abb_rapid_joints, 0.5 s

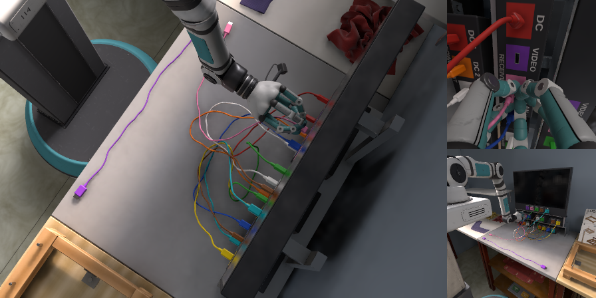R joints -17 81 89 20 -72 46, 750 133 142, 99 -3 -16, 8 -76 65, 3, tips 0 -17 144, 2 -6 138, 6 4 142, -4 2 139, -18 4 143. Torso joints 875. Base. Camera 748 -245 1274, -11 19 -98, 85 53 1
MoveAbsJ [-17.5,81.5,88.7,20.1,-71.5,45.7], vmax, fine, tool0;
g_MoveTo 3.2;
Set_thumb [0.0,-16.6,144.2];
Set_index [2.0,-6.1,138.4];
Set_middle [6.5,3.8,141.6];
Set_ring [-4.2,2.3,139.4];
Set_little [-18.1,3.8,143.2];
Set_torso [875.2];
Set_base [0.0,0.0,0.0];

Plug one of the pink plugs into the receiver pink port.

MoveAbsJ [-16.5,81.4,88.5,18.3,-71.2,50.4], vmax, fine, tool0;
g_MoveTo 0.3;
Set_thumb [0.0,-1.5,134.9];
Set_index [-8.3,2.9,129.2];
Set_middle [-7.0,-9.9,127.6];
Set_ring [5.6,-8.2,128.8];
Set_little [6.4,1.1,128.4];
